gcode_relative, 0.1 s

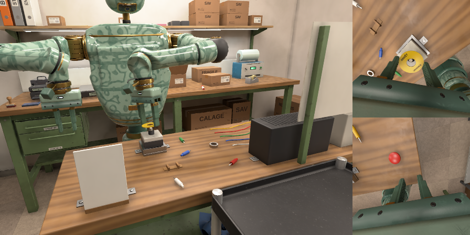R 435 -223 117, 0 -1 -100, 13 -99 1, 30. L 432 49 108, 9 6 -99, -79 -61 -11, 59. Camera 1157 4 361, -93 18 -32, 20 98 -3

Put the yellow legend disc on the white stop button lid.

T2 G91 G1 X0.4 Y0.1 Z-6.8 A0.0 B0.0 C0.0 S48.7
